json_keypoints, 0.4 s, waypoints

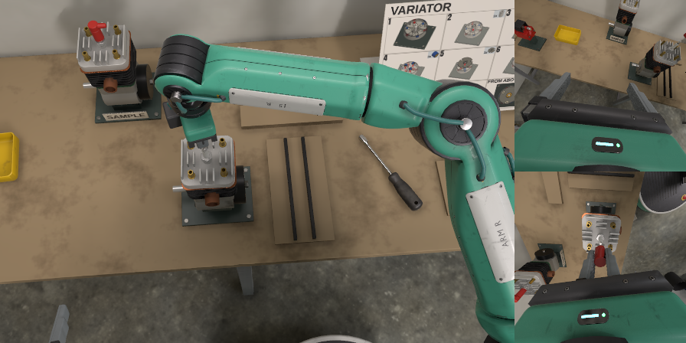R 678 -33 333, 0 1 -100, -96 29 0, 20. L 546 352 363, 72 -29 -64, -38 -93 -1, 110. Base. Camera 305 87 1113, 31 -20 -93, -55 -83 -1
{"right": {"points": [677.3, -33.4, 453.0, 696.6, -38.3, 333.0, 658.5, -26.9, 333.0]}, "left": {"points": [459.7, 386.3, 438.8, 521.3, 291.7, 362.0, 570.3, 412.1, 363.0]}, "base": [0.0, 0.0, 0.000]}

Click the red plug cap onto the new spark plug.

{"right": {"points": [677.8, -32.9, 449.0, 687.1, -35.4, 329.0, 667.9, -29.8, 329.0]}, "left": {"points": [459.1, 385.8, 439.0, 520.6, 291.2, 362.3, 569.6, 411.6, 363.3]}, "base": [0.0, -0.6, 0.000]}
